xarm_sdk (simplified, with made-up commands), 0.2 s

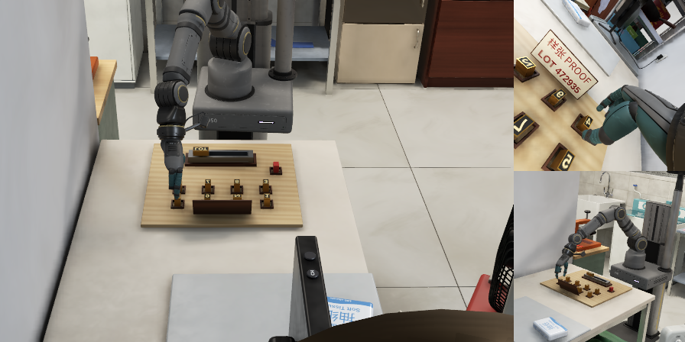R 613 -88 59, 0 0 -100, 100 7 0, 27, tips 12 12 104, 12 66 105, 5 37 63. Camera 1970 111 1000, -84 -1 -55, -3 100 3
arm.set_servo_cartesian([613.3, -88.5, 59.0, 179.9, 0.0, 93.7])
arm.set_gripper_position(280)
arm.move_thumb(12.4, 12.2, 104.5)
arm.move_index(12.5, 66.0, 105.4)
arm.move_middle(5.1, 36.7, 62.8)

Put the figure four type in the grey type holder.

arm.set_servo_cartesian([613.2, -88.2, 50.7, 179.9, 0.0, 93.7])
arm.set_gripper_position(193)
arm.move_thumb(12.4, 18.2, 104.5)
arm.move_index(12.5, 61.0, 105.4)
arm.move_middle(5.3, 36.7, 63.2)
